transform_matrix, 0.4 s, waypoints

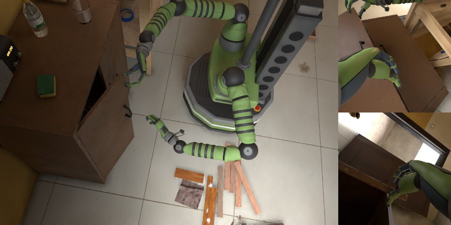R 602 460 824, 65 76 -4, -76 65 0, 52, tips 15 6 146, 23 73 144, 6 73 144. L 480 451 376, 70 -43 -57, -48 30 -82, 24, tips 15 -21 147, 23 -60 144, 6 -60 144. Camera 324 1167 2010, 3 -44 -90, -98 -17 5
right matrix: -0.023 -0.762 0.647 0.602 -0.029 0.647 0.762 0.460 -0.999 -0.001 -0.037 0.824; gripper: 0.052; thumb: 0.015 0.006 0.146; index: 0.023 0.073 0.144; middle: 0.006 0.073 0.144
left matrix: -0.531 -0.485 0.695 0.480 -0.848 0.304 -0.435 0.451 -0.001 -0.820 -0.572 0.376; gripper: 0.024; thumb: 0.015 -0.021 0.147; index: 0.023 -0.060 0.144; middle: 0.006 -0.060 0.144

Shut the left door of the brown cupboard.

right matrix: -0.023 -0.762 0.647 0.597 -0.029 0.647 0.762 0.453 -0.999 -0.001 -0.037 0.824; gripper: 0.055; thumb: 0.015 0.003 0.145; index: 0.023 0.078 0.144; middle: 0.006 0.078 0.144
left matrix: -0.509 -0.493 0.706 0.481 -0.861 0.291 -0.417 0.455 0.001 -0.820 -0.572 0.376; thumb: 0.015 -0.022 0.147
